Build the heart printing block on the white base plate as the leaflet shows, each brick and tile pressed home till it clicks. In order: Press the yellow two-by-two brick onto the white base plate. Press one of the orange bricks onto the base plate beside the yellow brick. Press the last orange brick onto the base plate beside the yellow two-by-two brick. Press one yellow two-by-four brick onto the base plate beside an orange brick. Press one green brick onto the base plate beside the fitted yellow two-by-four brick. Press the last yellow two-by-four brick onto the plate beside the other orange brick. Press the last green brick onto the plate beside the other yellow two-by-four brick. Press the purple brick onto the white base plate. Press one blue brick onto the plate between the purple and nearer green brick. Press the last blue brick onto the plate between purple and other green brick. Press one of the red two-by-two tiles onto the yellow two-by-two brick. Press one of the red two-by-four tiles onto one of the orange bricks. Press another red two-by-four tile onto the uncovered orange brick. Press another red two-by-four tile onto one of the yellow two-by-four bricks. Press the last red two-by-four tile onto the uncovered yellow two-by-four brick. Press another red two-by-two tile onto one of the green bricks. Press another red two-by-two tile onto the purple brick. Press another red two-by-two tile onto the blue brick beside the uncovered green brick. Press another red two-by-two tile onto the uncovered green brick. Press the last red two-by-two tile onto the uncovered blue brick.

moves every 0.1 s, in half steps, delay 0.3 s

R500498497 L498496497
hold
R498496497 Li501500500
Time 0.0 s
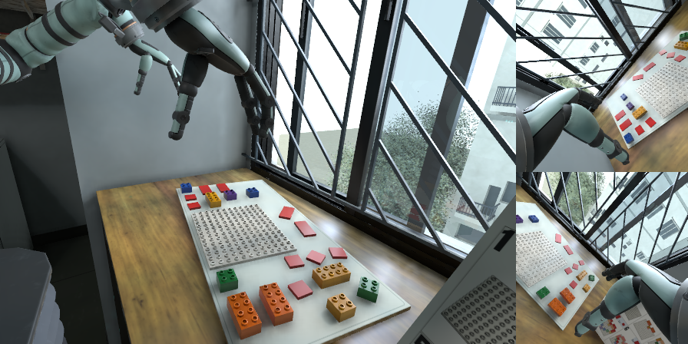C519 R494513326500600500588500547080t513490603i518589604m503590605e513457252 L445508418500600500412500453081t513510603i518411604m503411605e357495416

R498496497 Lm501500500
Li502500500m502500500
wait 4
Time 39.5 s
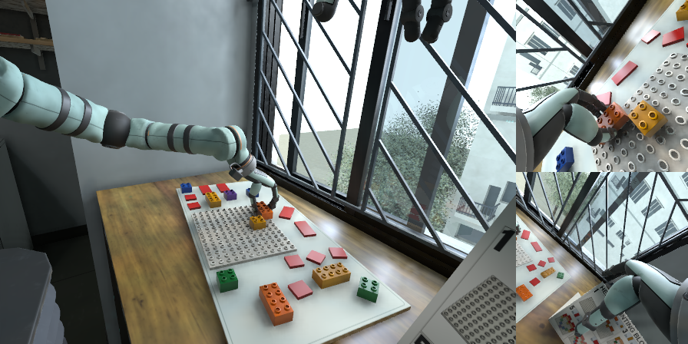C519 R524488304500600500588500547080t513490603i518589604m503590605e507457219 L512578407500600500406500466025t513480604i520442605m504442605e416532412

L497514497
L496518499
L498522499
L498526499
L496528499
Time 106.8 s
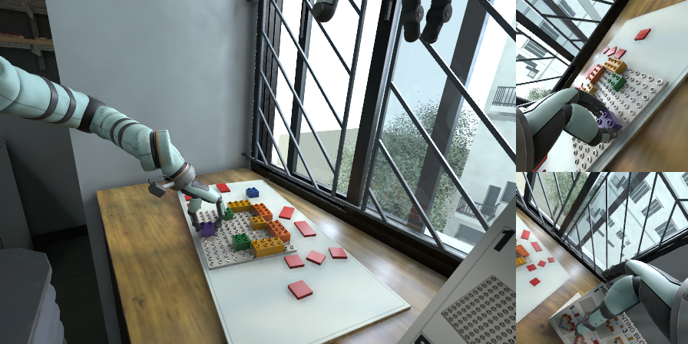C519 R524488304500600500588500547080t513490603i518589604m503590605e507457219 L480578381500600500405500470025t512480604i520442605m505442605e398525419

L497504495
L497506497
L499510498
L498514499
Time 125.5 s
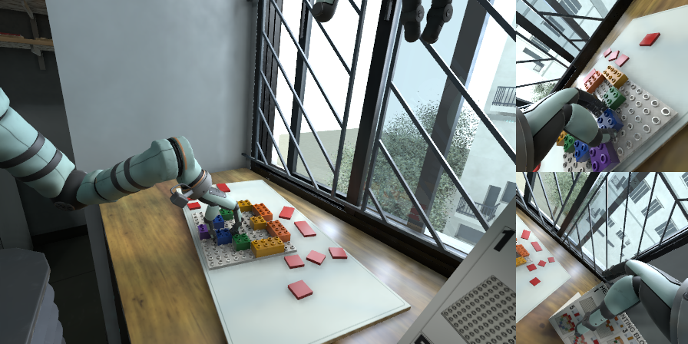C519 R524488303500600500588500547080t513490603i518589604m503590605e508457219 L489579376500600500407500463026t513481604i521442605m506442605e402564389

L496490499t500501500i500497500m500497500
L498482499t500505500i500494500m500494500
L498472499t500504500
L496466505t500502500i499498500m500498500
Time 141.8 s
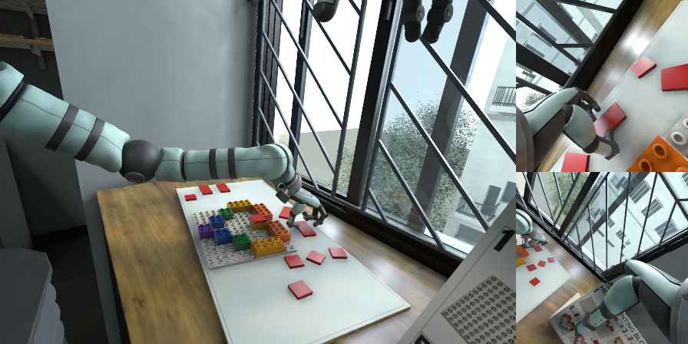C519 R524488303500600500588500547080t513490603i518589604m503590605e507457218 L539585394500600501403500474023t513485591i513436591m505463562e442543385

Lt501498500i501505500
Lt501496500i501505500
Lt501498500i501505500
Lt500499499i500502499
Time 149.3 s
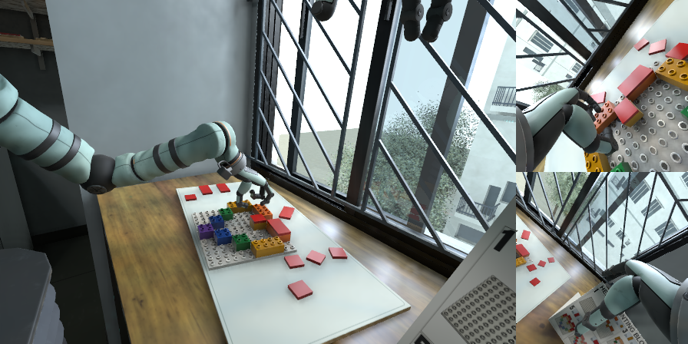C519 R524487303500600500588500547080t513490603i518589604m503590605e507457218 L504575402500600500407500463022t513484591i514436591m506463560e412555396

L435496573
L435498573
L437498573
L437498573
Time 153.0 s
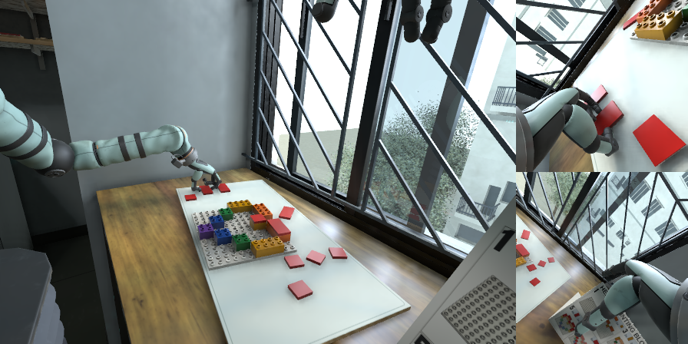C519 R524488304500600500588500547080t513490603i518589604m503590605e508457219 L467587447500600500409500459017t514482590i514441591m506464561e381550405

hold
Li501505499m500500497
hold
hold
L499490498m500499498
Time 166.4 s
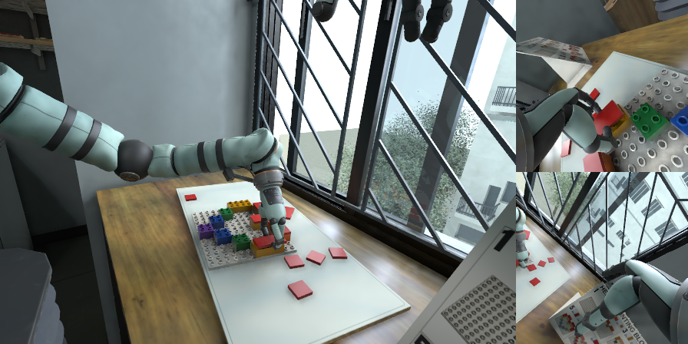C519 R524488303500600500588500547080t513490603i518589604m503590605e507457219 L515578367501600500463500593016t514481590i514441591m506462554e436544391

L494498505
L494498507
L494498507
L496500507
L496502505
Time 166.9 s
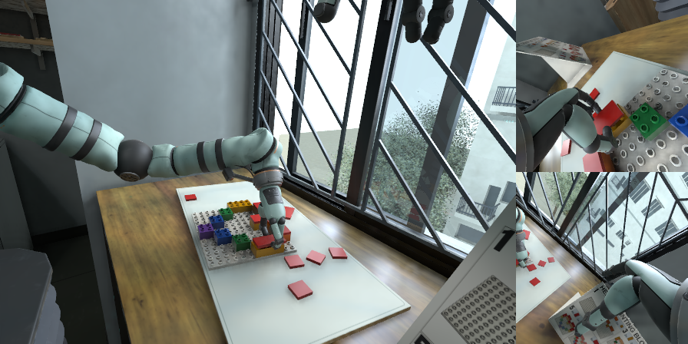C519 R524488303500600500588500547080t513490603i518589604m503590605e507457218 L514578368501600500463500593016t514481590i514441591m506462554e436544391

L498504501t501498500i501504499
L498502501t500499500i500502500
L498498501t500501500i500499500
L498496499t500502500
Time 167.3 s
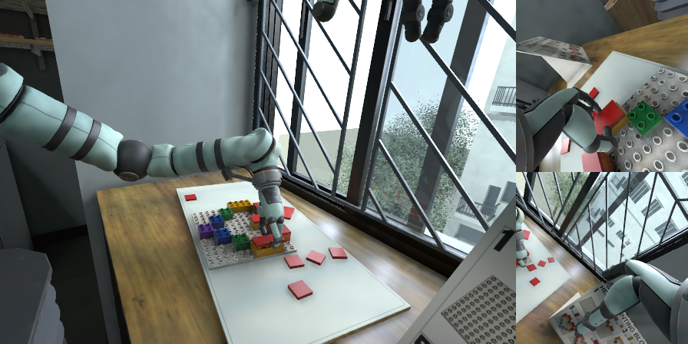C519 R524488303500600500588500547080t513490603i518589604m503590605e507457218 L514579368501600500463500593016t514481590i514441591m506462554e435544391

L499494498t500503500i500498500
L499488498t499503500i499498500
L498484499t500497501i500503500m500501509
L498484501i500505500
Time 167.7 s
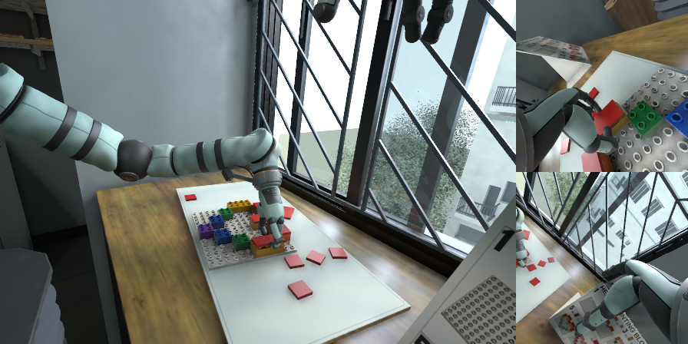C519 R524488303500600500588500547080t513490603i518589604m503590605e507457219 L514579368500600500462500593018t514482590i514439591m506462554e435544391

L497490503i501505500
L497494503t501497500i501505500
Lt500497500
L498498501
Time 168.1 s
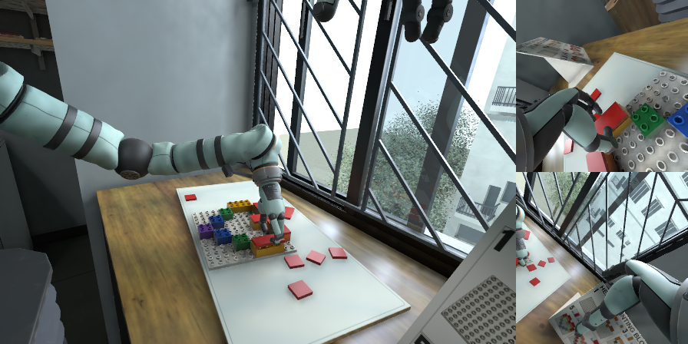C519 R524488303500600500588500547080t513490603i518589604m503590605e507457218 L514576368501600500462500593014t514480591i514443592m506464562e436543392

L498500499t500497500i500501500
L498500499
Lt500500499i500503499m500500499
L498498499t500500499i500501500m499500500
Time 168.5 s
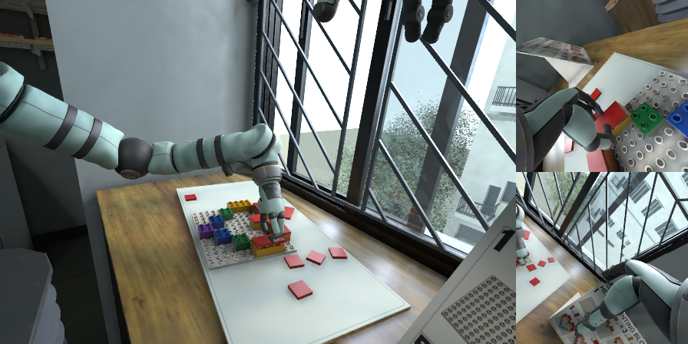C519 R524488303500600500588500547080t513490603i518589604m503590605e507457218 L514576369501600500462500593010t514477591i515446592m506463562e436543392

L498500499i500501499
L498506499t500497499i500503499m500500498
L498512499t500499500i500499500m500500501
L498514499m500500501
L496518501i499497502
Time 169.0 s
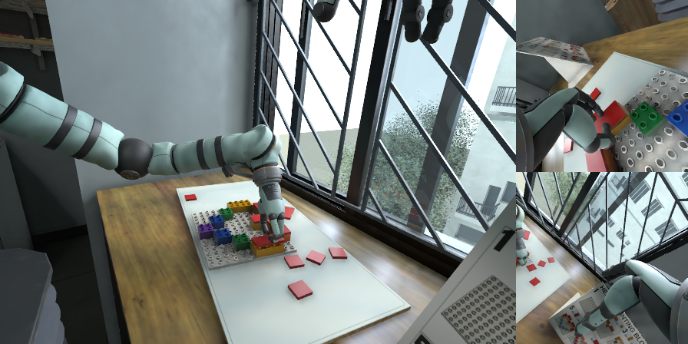C519 R524488303500600500588500547080t513490603i518589604m503590605e507457218 L514577369501600500462500593007t514476590i515448591m505463562e436544392

L496524501
L498528501i499497503
L498524501t501502502i499496503
Lt501499501i500499502m500500499
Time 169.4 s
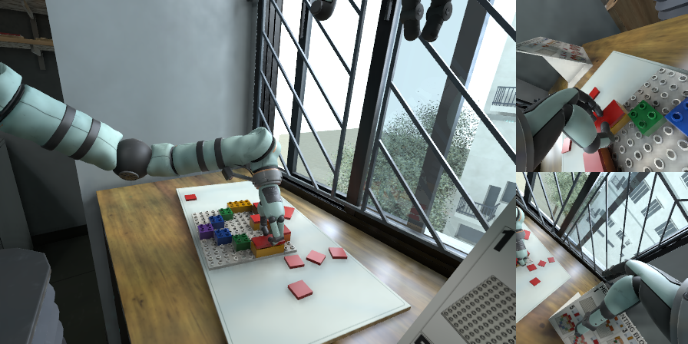C519 R524487303500600500588500547080t513490603i518589604m503590605e507457219 L514578369501600500462500593005t514474589i515448589m505464562e436544391

L498524501t501497501i500501502m500500497
Li500501502
Lm500500497
Lm500500497
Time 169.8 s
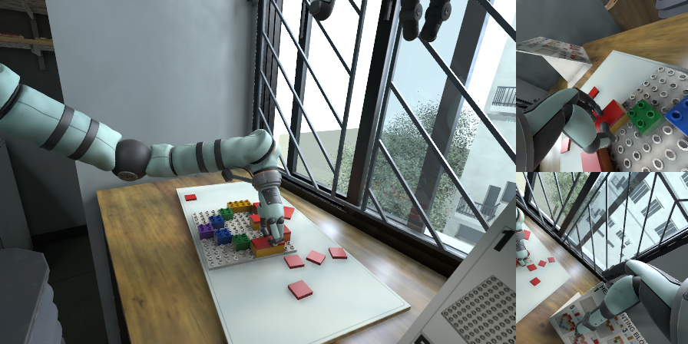C519 R524488303500600500588500547080t513490603i518589604m503590605e508457219 L514579369501600499462501593004t514473588i516449588m505464562e436544391

L495520503
L495506503m500500497
L496490505
L501478519502490501500i500500502m500500497
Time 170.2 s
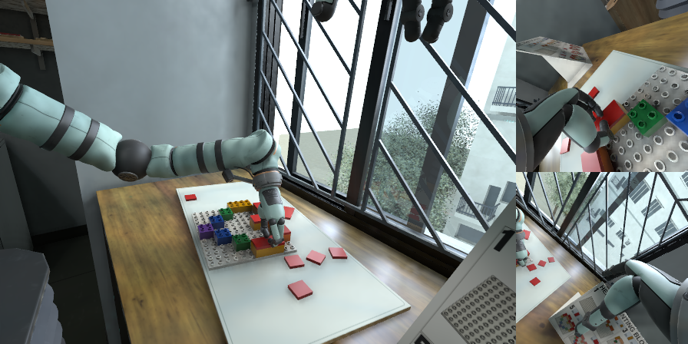C519 R524488303500600500588500547080t513490603i518589604m503590605e508457219 L514579368501600500462501593002t514471587i516450588m505463558e436544391

L507474533500478500500t500501501i500500501
L513480550500472500500t499504501i499496501m500500501
L517488561500468500500t499511502i498489501m500500505e503490505
L519494564501466498500t499516501i498485501m500501506
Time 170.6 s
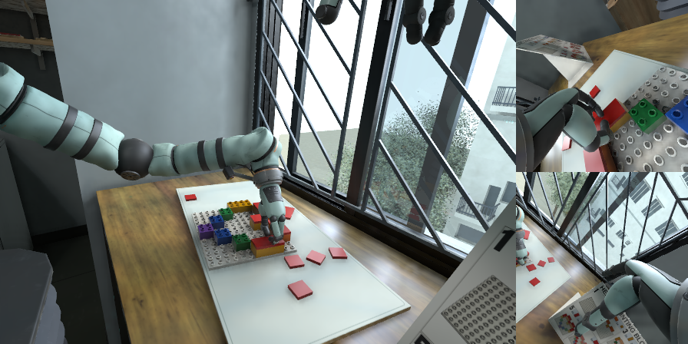C519 R525488304500600500588500547080t513490603i518589604m503590605e508457219 L515577370500600500459500591002t515471589i515449590m505463555e435544392

L521498564501466498500m500500505
L520498566502466501500t499507500m500499504
L520498566502464501500t499503500m500499502
L519496564501464498500
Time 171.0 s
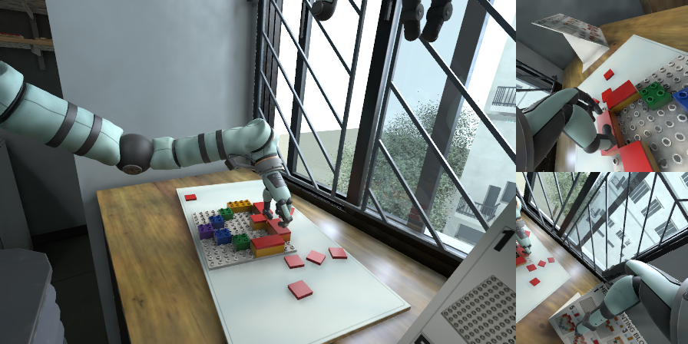C519 R524487303500600500588500547080t513490603i518589604m503590605e507457218 L519575383500600500439500579016t514481591i514440592m505464559e435541395

L519496564501466498500
L521498564502466499500
L519502562502466499500
L516510553502470499500
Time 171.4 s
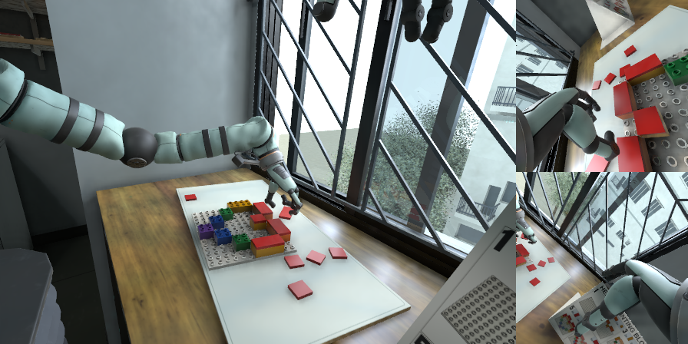C519 R524488303500600500588500547080t513490603i518589604m503590605e507457218 L524575399500600499418500558027t513488591i513434592m505463562e437537397

L512520539502474499500
L505522520502484499500
L498520506502492501500
L498512499
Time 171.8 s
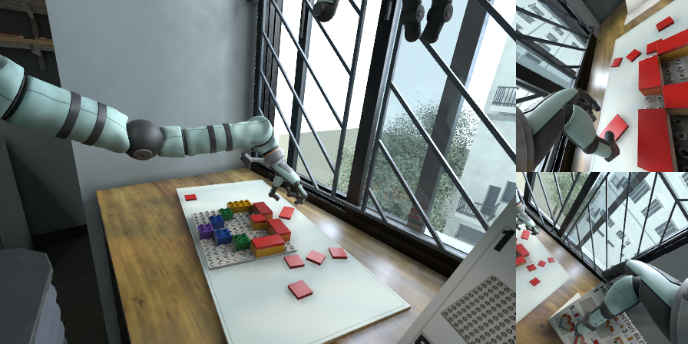C519 R524488304500600500588500547080t513490603i518589604m503590605e507457218 L529577412500600500407500537027t513488591i513434592m505463562e440533397

hold
L497498497
hold
hold
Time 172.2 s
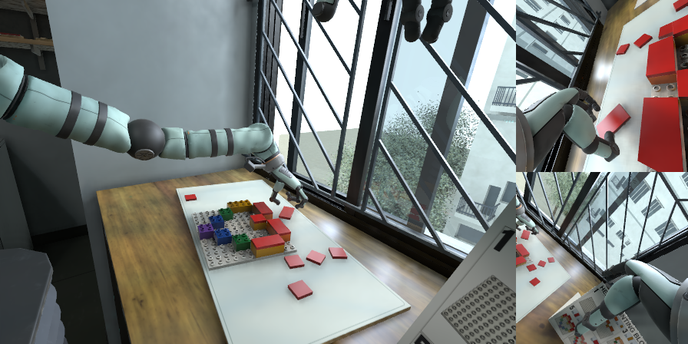C519 R524488304500600500588500547080t513490603i518589604m503590605e507457218 L529581414500600500405500532027t513488591i513434592m505463562e441533396

hold
hold
L494496498
hold
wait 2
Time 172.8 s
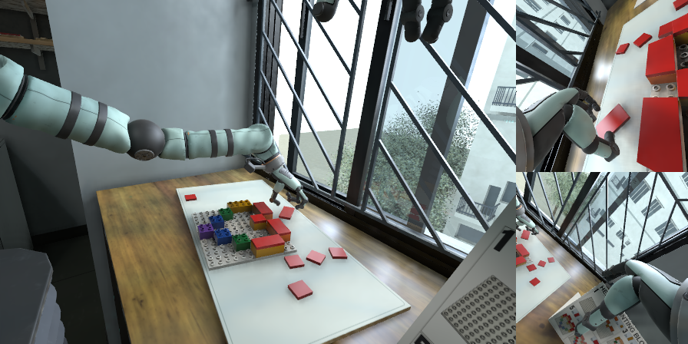C519 R524488303500600500588500547080t513490603i518589604m503590605e507457218 L529581414500600501405500532027t513488591i513434592m505463562e440534396

L499508498
L499520496t500497500i500503500
L499522498t501495500i501505500
L498518499i501505500
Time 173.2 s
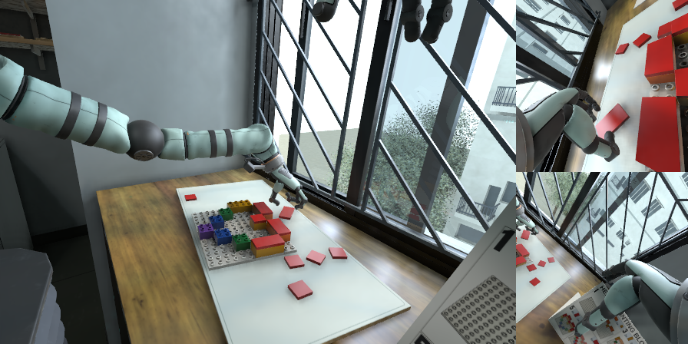C519 R524488304500600500588500547080t513490603i518589604m503590605e507457218 L529582414500600501405500532027t513488591i513434592m505463562e440534396

L497508497i501505500
Li500505500
Lt500499500
Lt500498500i500505501
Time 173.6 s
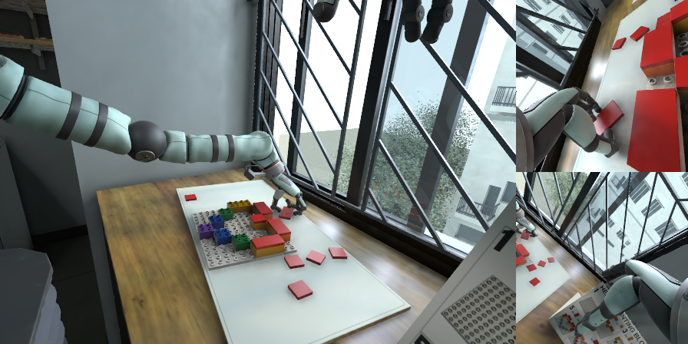C519 R524488303500600500588500547080t513490603i518589604m503590605e507457218 L530586414500600500405500532020t514484591i514438591m505463562e442534394

Lt500500499i500501500
Lt500497499i500503499m500500498
Lm500500497
Lt501496499i501504499
L494500500i501505499m500500497
hold
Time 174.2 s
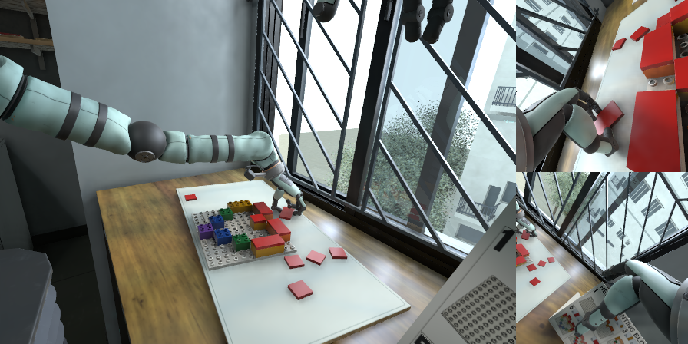C519 R524488303500600500588500547080t513490603i518589604m503590605e507457218 L530586413500600500405500532018t514483590i514441591m505463562e442534394

Lm500500497
hold
L494500500500500500500
Lm500500498
L494498498
L494492498
L496480501
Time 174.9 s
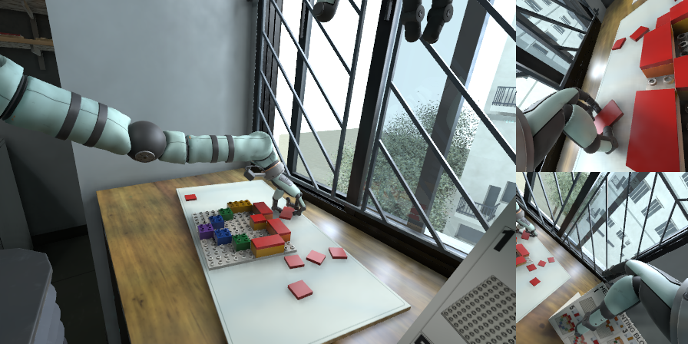C519 R524488303500600500588500547080t513490603i518589604m503590605e507457218 L530586413500600500405500532016t514481590i514441591m505463556e442534394

L496460499
L495448496500502500500
L484450497500516500500
L471456500500530500500
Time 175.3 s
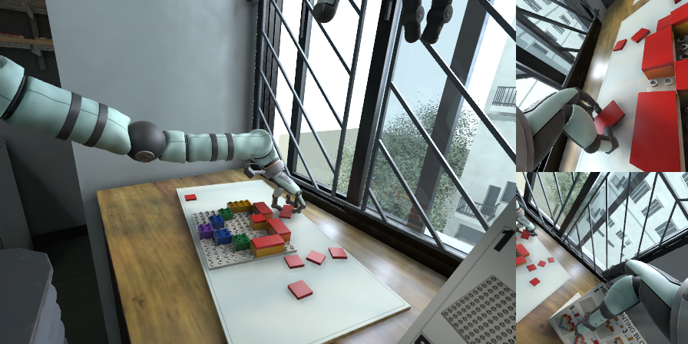C519 R524488304500600500588500547080t513490603i518589604m503590605e507457218 L530582414500600501405500532016t515481591i514441591m505463554e441534395

L456472500498534499500
L446486499498536499500
L444492498500538500500
L442494498499538502500
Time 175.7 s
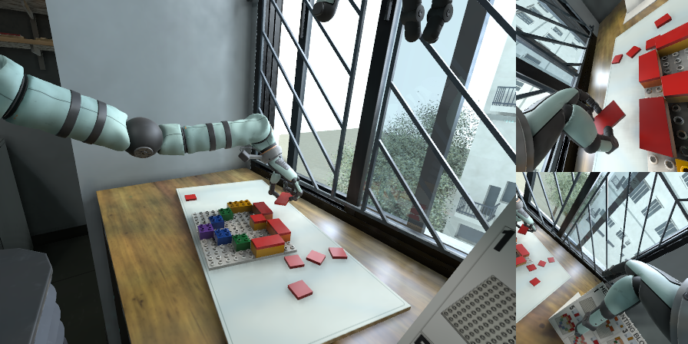C519 R524488303500600500588500547080t513490603i518589604m503590605e507457218 L525574414500600501411500545016t515481591i514441591m505463554e439533398

L442498498499538502500
L444498500498538501500
L444498500498536501500
L444500498500536500500
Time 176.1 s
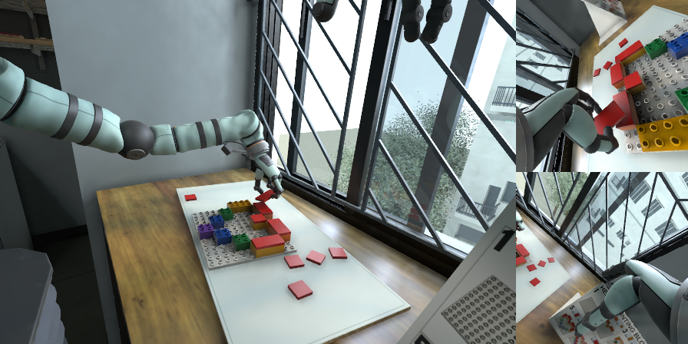C519 R524488304500600500588500547080t513490603i518589604m503590605e507457218 L513573414501600501427500568016t515481591i514441591m505463554e432535402

L444508498499538502500
L451512498498534501500
L470518497498526501500
L486520498499516502500t499497499m500499499
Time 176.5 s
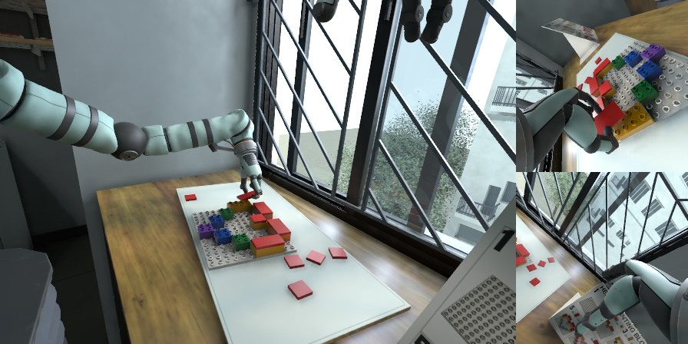C519 R524488304500600500588500547080t513490603i518589604m503590605e507457218 L502574414501600501448500586016t515481591i514441591m505463554e426537405

L494512498
L498502499500502500500
hold
hold
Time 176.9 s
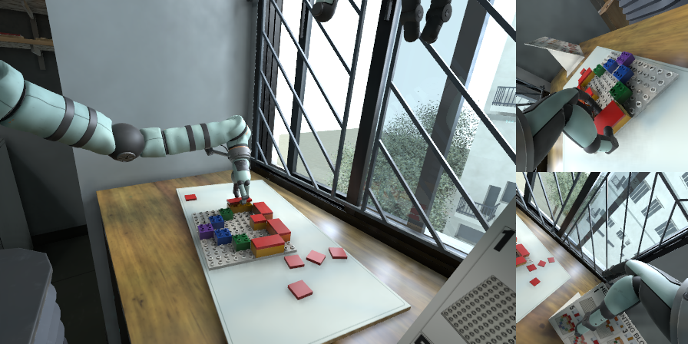C519 R524488304500600500588500547080t513490603i518589604m503590605e507457218 L496578414500600500463500593017t515481591i514441591m505462554e425538405

hold
L499500498
L499498498
L502498494
L502500492
L500502494
L499504498t499498499i500504499
